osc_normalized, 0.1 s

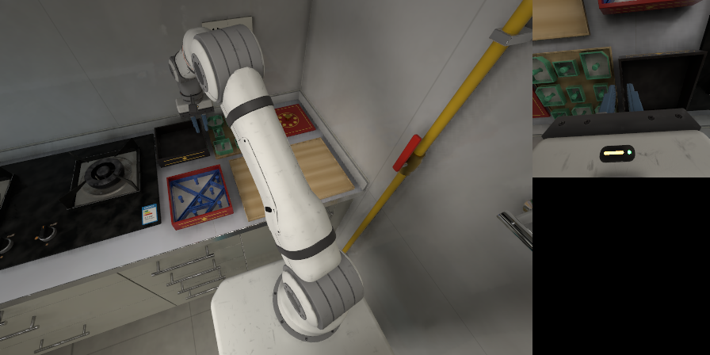R 690 134 109, 0 0 -100, -1 100 0, 20. Base. Camera -6 126 688, 57 -19 -80, -32 -95 0

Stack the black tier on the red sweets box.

[0.007, 0.001, -0.021, 0.000, 0.000, 0.000, 0.63, 0.000, 0.000, 0.000]
